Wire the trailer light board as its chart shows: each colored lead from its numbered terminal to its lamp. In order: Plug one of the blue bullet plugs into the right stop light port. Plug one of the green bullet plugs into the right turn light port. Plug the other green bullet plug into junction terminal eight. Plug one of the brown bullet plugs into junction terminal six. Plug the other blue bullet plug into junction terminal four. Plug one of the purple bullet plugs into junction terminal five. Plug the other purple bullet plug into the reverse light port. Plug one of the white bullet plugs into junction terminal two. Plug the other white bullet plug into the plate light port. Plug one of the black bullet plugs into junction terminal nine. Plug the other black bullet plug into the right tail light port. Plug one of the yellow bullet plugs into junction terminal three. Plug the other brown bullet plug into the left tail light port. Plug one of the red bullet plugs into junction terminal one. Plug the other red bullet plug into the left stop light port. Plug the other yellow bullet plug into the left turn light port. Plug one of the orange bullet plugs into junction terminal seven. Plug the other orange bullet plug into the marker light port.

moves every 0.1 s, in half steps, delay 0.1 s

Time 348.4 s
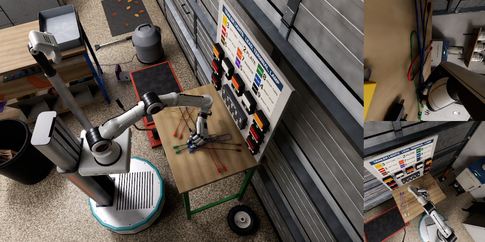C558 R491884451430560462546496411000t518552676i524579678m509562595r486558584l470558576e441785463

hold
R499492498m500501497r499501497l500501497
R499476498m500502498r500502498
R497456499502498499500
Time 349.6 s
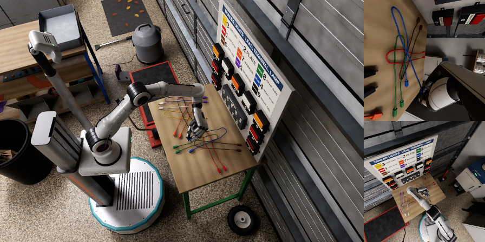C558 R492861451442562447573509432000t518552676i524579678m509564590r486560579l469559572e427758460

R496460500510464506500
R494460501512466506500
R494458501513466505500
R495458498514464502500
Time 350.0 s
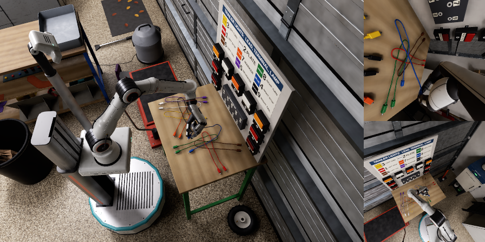C558 R492853451455563437587518455000t518552676i524579678m509564590r486560579l469559572e417746456

R495456498513464500500
R493456499513464500500
R493454499514466498500
R494454496515466495500
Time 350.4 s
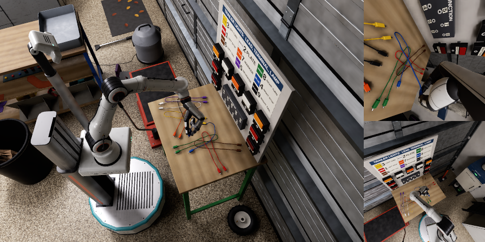C558 R492844451472569433596523483000t518552676i524579678m509564590r486560579l469559572e403735448

R495454494515466495500
R495454494514466493500
R494452496515466490500
R494452496514466489500
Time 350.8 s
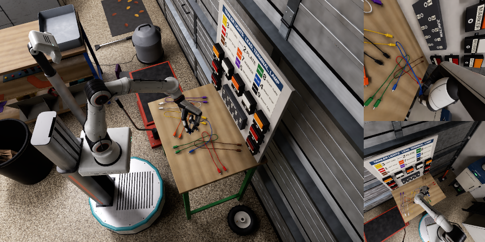C558 R493835451492576435597519511000t518552676i524579678m509564590r486560579l469559572e388727437

R495450494514466489500
R497450495514468487500
R497450495512468483500
R497450495511468481500
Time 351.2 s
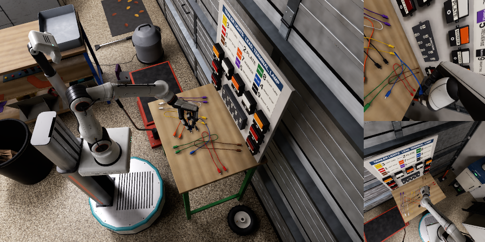C558 R493824451515581444592508537000t518552676i524579678m509564590r486560579l469559572e371723427

R499450494508470480500
R499458494507474483500
R500478496505486491500
hold
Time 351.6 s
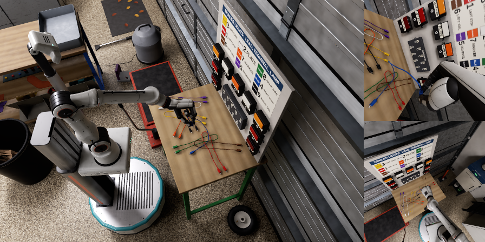C558 R494814451538581455581493558000t518552676i524579678m509564590r486560579l469559572e355724420

R502500499
hold
hold
hold
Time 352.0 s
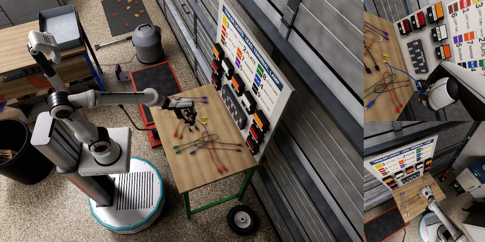C558 R495813451540581456580492559000t518552676i524579678m509564590r486560579l469559572e354724420

hold
R501500497
hold
hold
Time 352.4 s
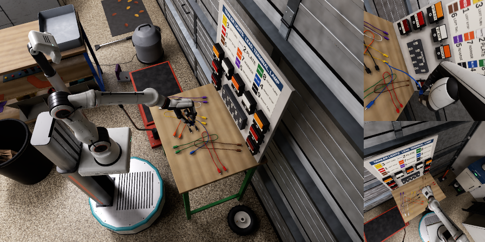C558 R495813451540581456581492559000t518552676i524579678m509564590r486560579l469559572e355724420

hold
hold
R499478498502488490500
R501458497503476479500
R500448496503472474500
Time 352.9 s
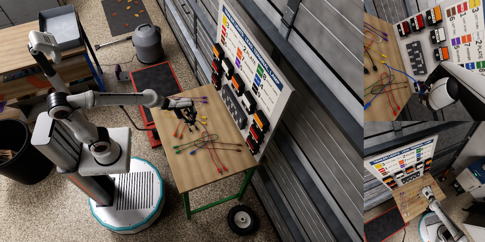C558 R496810451546579459576488563000t518552676i524579678m509564590r486560579l469559572e353724419

R502450495503470474500
R504450494500472473500
R504450494498474472500
R505448496497476470500
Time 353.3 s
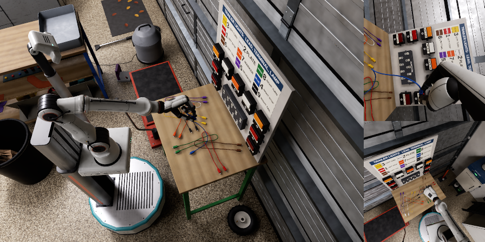C558 R497798451569567472557474578000t518552676i524579678m509564590r486560579l469559572e342727419

R507450497497476470500
R507452497495476471500
R506452495494478470500
R508450494493480468500
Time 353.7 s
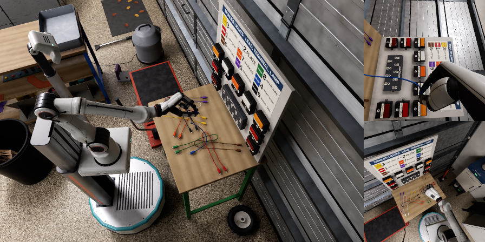C558 R499787451586549484535467587000t518552676i524579678m509564590r486560579l469559572e337728422

R509452496491480469500
R511454495491480469500
R511454495491482469500
R511454495491482469500
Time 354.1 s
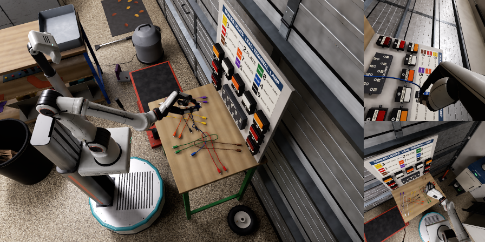C558 R502775450596526496513466593000t518552676i524579678m509564590r486560579l469559572e339727426

R512454497491482469500
R513458496489482468500
R513458496489482468500
R513458496491484467500
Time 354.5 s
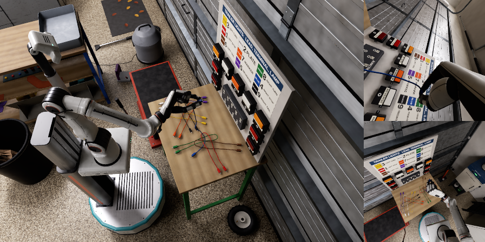C558 R504764451600503508493473596000t518552676i524579678m509564590r486560579l469559572e347725427

R513458496490484465500
R513458496490486465500
R515454495491486467500
R514452498491488469500
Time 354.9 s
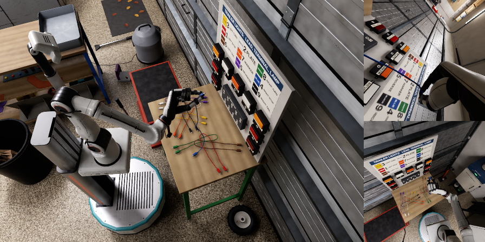C558 R506753451596479521476485596000t518552676i524579678m509564590r486560579l469559572e358724426

R514452498491490473500
R514450498492492475500
R514448498494496478500
R511452499498498486500
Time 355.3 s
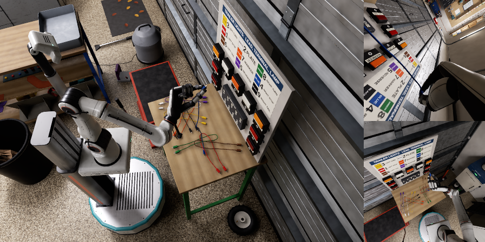C558 R509741451588462529468497595000t518552676i524579678m509564590r486560579l469559572e367723424

R506460499
R504476498501500497500
hold
hold
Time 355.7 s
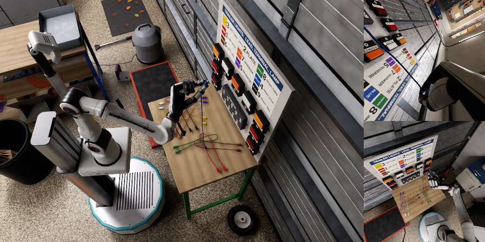C558 R510734451586458530467499594000t518552676i524579678m509564590r486560579l469559572e369723424

R497500499
hold
hold
hold
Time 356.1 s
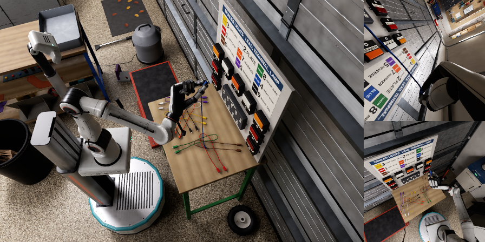C558 R510734451586458530467499594000t518552676i524579678m509564590r486560579l469559572e369723424

R497498499
hold
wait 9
R496500495
R484500477t506522493m500500499r499501500
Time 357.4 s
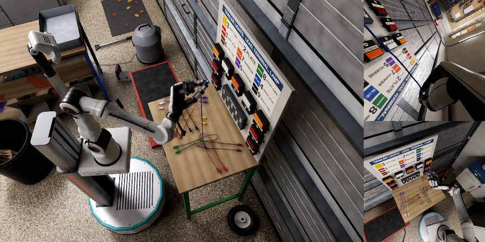C558 R510734451586458530467499594000t518552676i524579678m509564590r486560579l469559572e369723424

R472502451
R460504431
R454504418
R448502412497500504500
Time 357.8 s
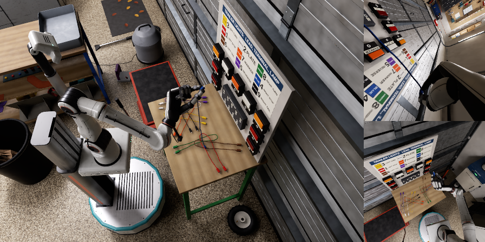C558 R505735441586458530467499594000t518552677i524579678m509564589r485561580l469559572e367723424

R448504410496500506500
R448504405496500511500
R453510407494500516500
R465524410493500519500
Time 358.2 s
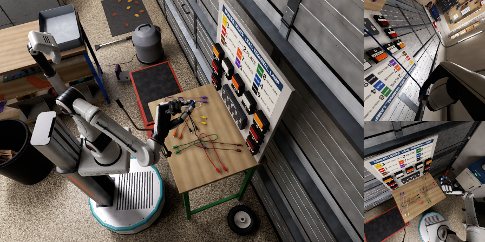C558 R493737422588464531467500594000t518552677i524579678m509564589r485561580l469559572e365723425

R482544417493502521500
R512566441493502521500
R534578470493500521500
R553582494493500523500
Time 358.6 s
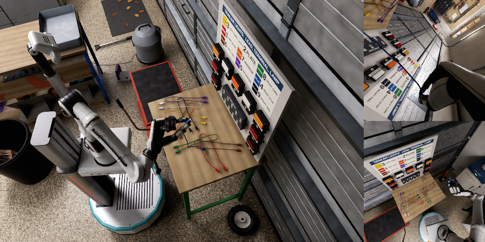C558 R490747405592479533467500594000t518552677i524579678m509564589r485561580l469559572e370723421

R560580509492502524500
R560578518491502522500
R561578521492502524500
R563576521492502524500
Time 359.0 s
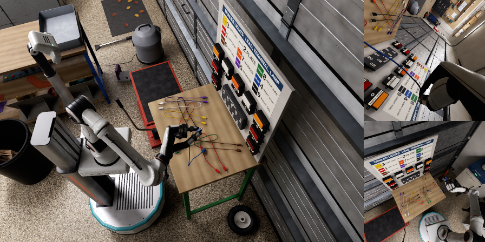C558 R502765406594496534466500594000t518552677i524579678m509564589r485561580l469559572e379725414

R561576521492502524500
R561576521492502524500
R563576521489502523500
R563576521489502523500
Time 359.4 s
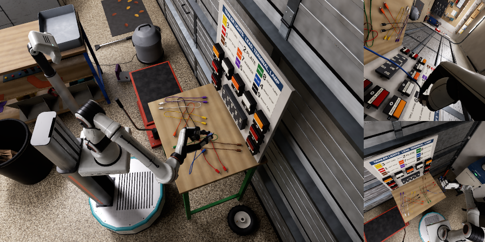C558 R517783410593513533466499594000t518552677i524579678m509564589r485561580l469559572e389728409

R564576522492500524500
R564576522492500524500
R563576521491502522500
R563574521491502522500
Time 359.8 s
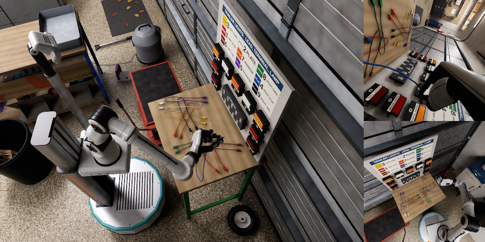C558 R531801415589531533466500594000t518552677i524579678m509564589r485561580l469559572e402733406

R564574522493502521500
R564572522493502519500
R564570522493502517500
R561560521494502512500
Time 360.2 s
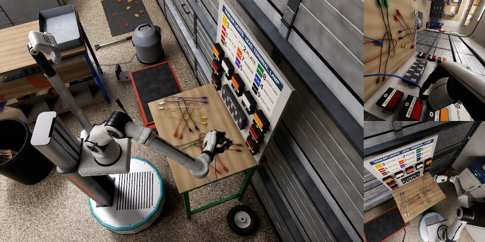C558 R545819419583547530466499594000t518552677i524579678m509564589r485561580l469559572e417742404

R555548522496502506500
R552536520
R549524519
R543514515
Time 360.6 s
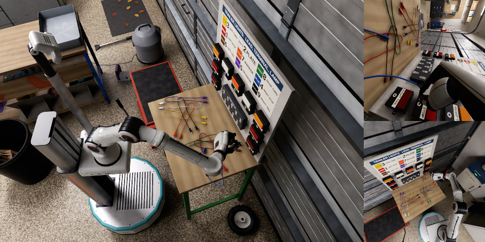C558 R558831423580553529466500594000t518552677i524579678m509564589r485561580l469559572e429753404

R536506514
R520500508
hold
hold
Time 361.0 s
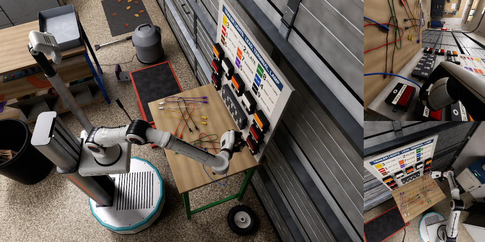C558 R566833426580553528467500594000t518552677i524579678m509564589r485561580l469559572e434759404

hold
R498498501
hold
R499496503
hold
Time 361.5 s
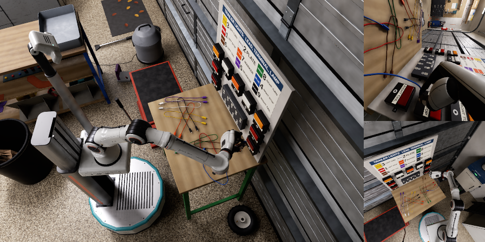C558 R566833426580553528467500594000t518552677i524579678m509564589r485561580l469559572e434759404

hold
R497498499
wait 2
R504498505
R511498508501502497500
R515498508
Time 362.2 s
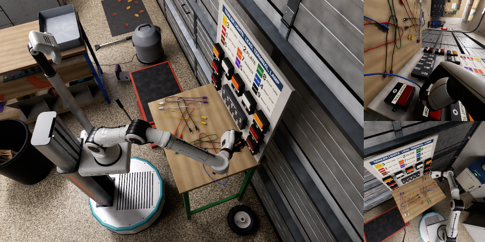C558 R566833426580552528467500594000t518552677i524579678m509564589r485561580l469559572e434759404

R513498509501502497500
R513496509501502497500
R511498508501504497500
R512496506
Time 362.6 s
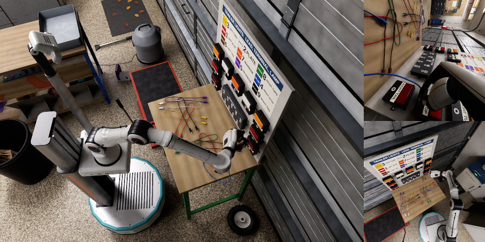C558 R570833428582551527468500595000t518552677i524579678m509564589r485561580l469559572e436761405

R510496506501502497500
R509496505
R506498504499500498500
R505498502
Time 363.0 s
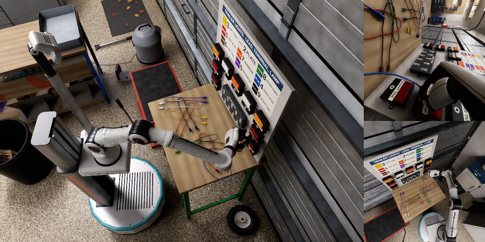C558 R573833429583550526470500595000t518552677i524579678m509564589r485561580l469559572e437762406

R504500503
R503498501
R503498501
hold
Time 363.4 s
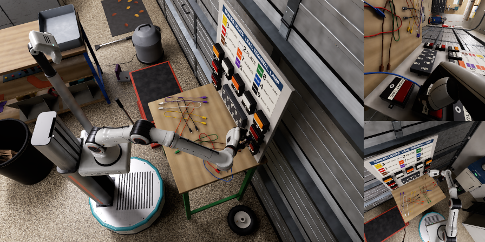C558 R574833430583550526470500595000t518552677i524579678m509564589r485561580l469559572e438763406

hold
R503498501
R504498503
R506498504
R510498506
R512498507
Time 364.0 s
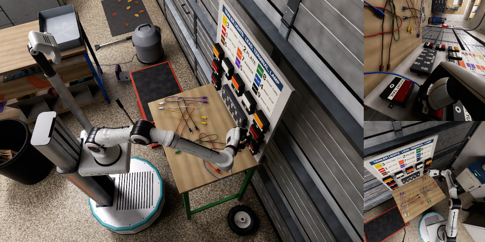C558 R574833430583550526470500595000t519552677i524579678m509564589r485561580l469559572e438764406

R516498506
R513498505
R513498505
hold
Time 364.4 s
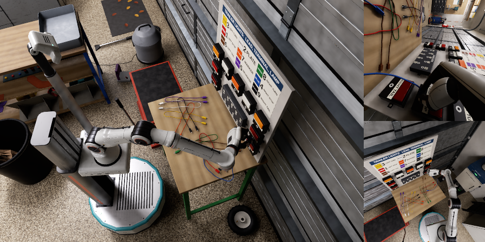C558 R575833431583550526470500595000t519551677i524579678m509564589r485561580l469559572e439765406

hold
hold
hold
R501500502
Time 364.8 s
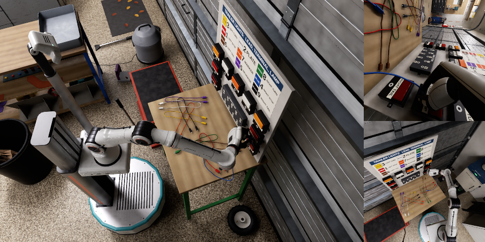C558 R576833431583550526470500595000t520551677i524579678m509564589r485561580l469559572e439766406

R497500499
R495498498
R495498498
R495498498
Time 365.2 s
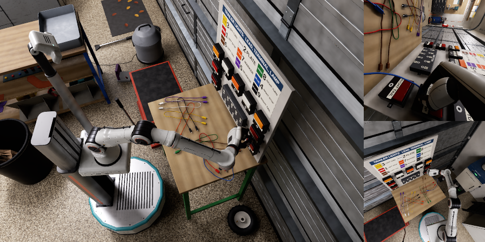C558 R576833431583550526470500595000t519551677i524579678m509564589r485561580l469559572e439765406

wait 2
R497498499t502511497i501490497
Rt500499500i500499500
Ri500501500
Rt500498500i500501500
Rt501498500i500502500
R495496498t501497500
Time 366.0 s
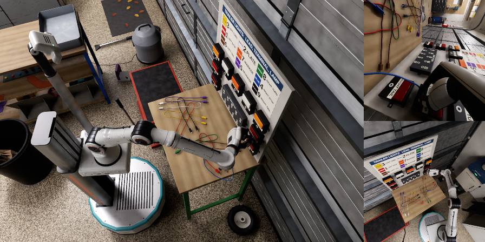C558 R576833431583550526470500595002t518549677i524582678m509564589r485561580l469559572e439765406

R477490493t502495500i499506499m500499506r500500504l501498504
R455484486i498506500r500498505l500498505
R434480479502504504500i498505500m500498511r500497510l501497508
R421484474502508508500t501500500m500500506l500499505
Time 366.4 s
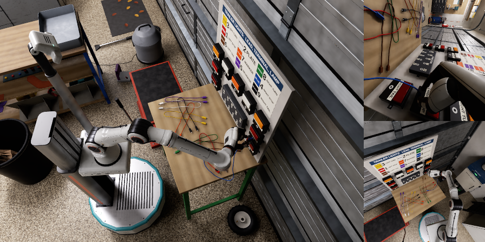C558 R570831429583549526471500596009t520545677i523588678m509563594r486559584l469557576e435760406

R420488477504516513500m499501506r500500505l501500504
R427490482506526517500m500500503r500500503l501500502
R438492486505532520500m500500503r500500503l501500502
R446494489504534518500m500500503l500500502
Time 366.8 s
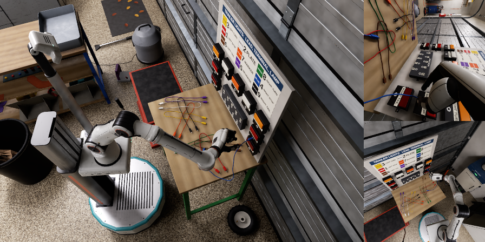C558 R553829423581557515486494599009t521545677i522589678m509562601r486558591l469556581e422745407

R454496491503536516500m500500503r500499502l500500502
R455494490502536514500
R455494490500536513500m500500502l501499501
R455494490499536512500l501499501
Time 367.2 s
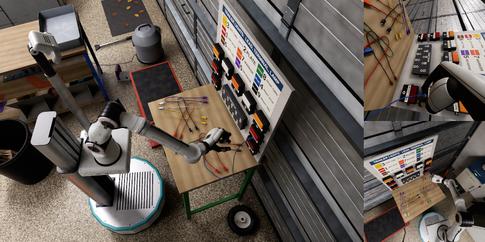C558 R543829420576565495514491599009t521545677i522589678m509562605r486557594l469556584e408735412

R456494492500536509500
R455494490500538509500
R453496490498536510500
R451494490498536510500
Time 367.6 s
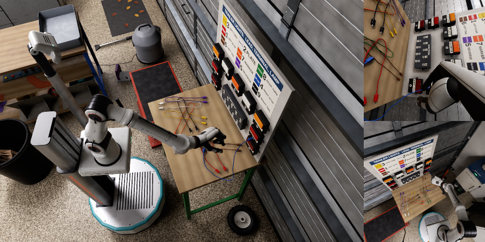C558 R534828416566571475542493591009t521545677i522589678m509562606r486557594l470555584e395728418

R453494490497538508500
R452496488496538506500
R450498489498538505500
R449500491498538505500
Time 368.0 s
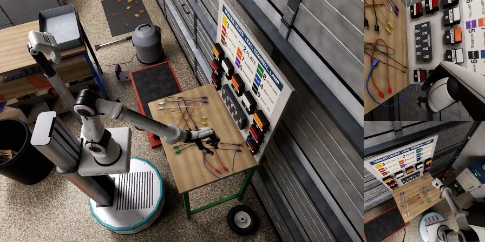C558 R522828413553574458566496575009t521545677i522589678m509562606r486557594l470555584e383725422

R448504498497538508500
R450508502496536506500
R468506502497522504500
R489502501
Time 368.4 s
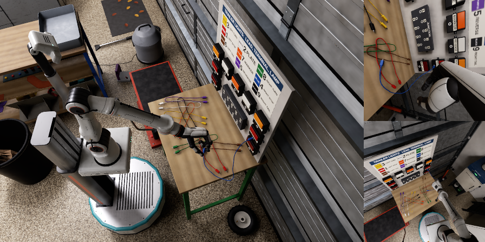C558 R511829412536575445583500555009t521545677i522589678m509562606r486557594l470555584e374724424

R498502501
hold
hold
hold
R502500499
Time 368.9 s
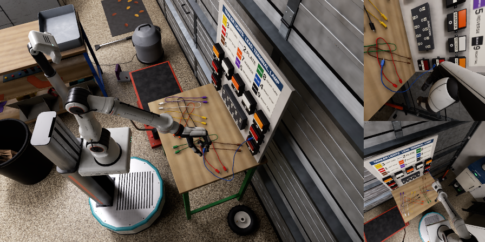C558 R510829412535575444584501554009t521545677i522589678m509562606r486557594l470555584e373724424

hold
hold
hold
R477508507498516505500
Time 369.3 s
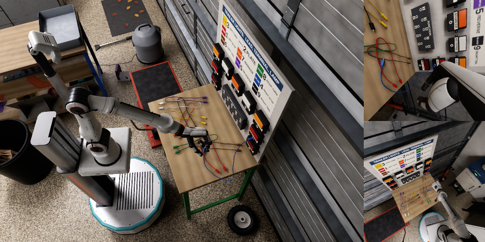C558 R511829412535575444584501554009t521545677i522589678m509562606r486557594l470555584e373724424

R455518517497532508500
R449526531494536510500
R454528538492536511500
R461532543490536511500
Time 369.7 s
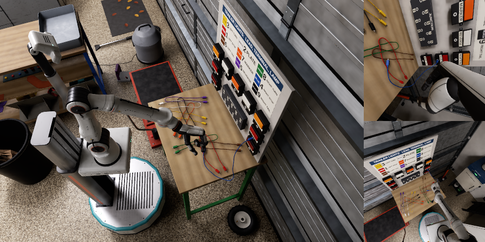C558 R503833415521575438592506538009t521545677i522589678m509562606r486557594l470555584e374724425

R466534545489538510500
R468534544489538510500
R470532543486536509500
R472532543486536507500
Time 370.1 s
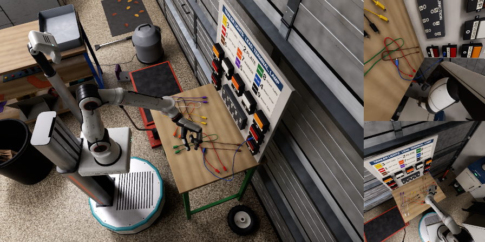C558 R494840424498571430598514511009t521545677i522589678m509562606r486557594l470555584e384725431

R473532540487536504500
R474530537487538504500
R474528535486538502500
R477526531487538500500
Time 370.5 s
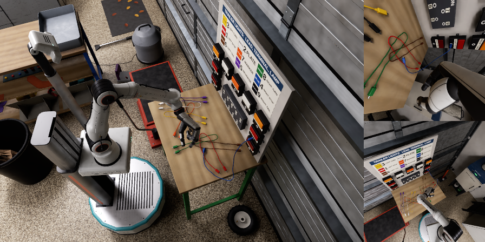C558 R487846433476564427597517483009t521545677i522589678m509562606r486557594l470555584e398731442

R478526528488538499500
R479524526490538498500
R479524526490536498500
R480522523489538496500
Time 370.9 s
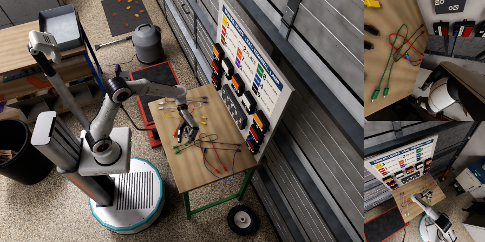C558 R481852440456558431588513455009t521545677i522589678m509562606r486557594l470555584e410740452

R481522520491538495500
R481526520491538495500
R481530520492536497500
R481534520491532500500
